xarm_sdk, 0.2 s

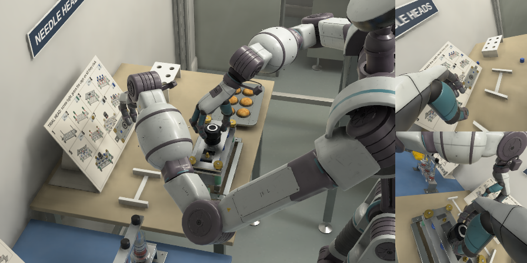R 503 -103 176, 2 -1 -100, 81 58 1, 51, tips 22 21 154, 34 92 155, 9 93 155. L 748 -43 193, 0 0 -100, -82 58 0, 38, tips 21 -29 153, 34 -87 154, 9 -87 154. Base. Camera 92 1259 1349, 25 -73 -64, -95 -30 -3
right.set_servo_cartesian([503.4, -103.2, 176.1, 179.5, 1.2, 125.8])
right.set_gripper_position(364)
right.move_thumb(21.8, 21.3, 153.5)
right.move_index(34.1, 92.4, 155.1)
right.move_middle(8.5, 93.1, 155.4)
left.set_servo_cartesian([747.7, -43.3, 193.1, 179.9, 0.2, -125.1])
left.set_gripper_position(273)
left.move_thumb(21.3, -28.7, 153.1)
left.move_index(33.9, -87.4, 154.3)
left.move_middle(9.3, -87.2, 154.1)
base.move(0.0, 0.0, 0.0)

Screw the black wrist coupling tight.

right.set_servo_cartesian([504.1, -103.6, 177.1, 179.5, 0.7, 146.3])
right.set_gripper_position(452)
right.move_thumb(21.8, 14.3, 153.5)
right.move_index(34.2, 101.4, 155.1)
right.move_middle(8.5, 101.1, 154.4)
left.set_servo_cartesian([747.8, -43.1, 193.2, 179.9, 0.2, -125.1])
left.set_gripper_position(272)
left.move_thumb(21.2, -28.8, 153.1)
left.move_index(33.2, -87.8, 154.3)
left.move_middle(9.4, -87.1, 154.1)
base.move(-0.2, 0.1, 0.0)
